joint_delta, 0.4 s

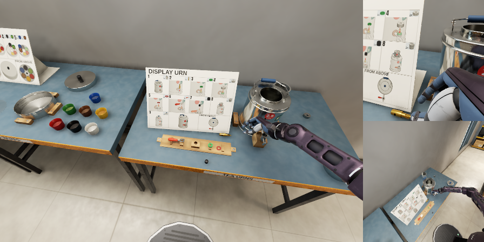R joints 51 53 -75 75 109 -22 9, 568 -203 112, 1 64 -76, 100 -2 0, 7, tips 12 25 105, 13 53 106, 5 37 62, -8 34 55, -18 34 48. Torso joints 757. Base. Camera 125 9 672, 62 10 -78, 15 -99 0

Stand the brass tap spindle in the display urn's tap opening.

R510377432350456547497501t500499500i500501500m500500499r500500500l500500500
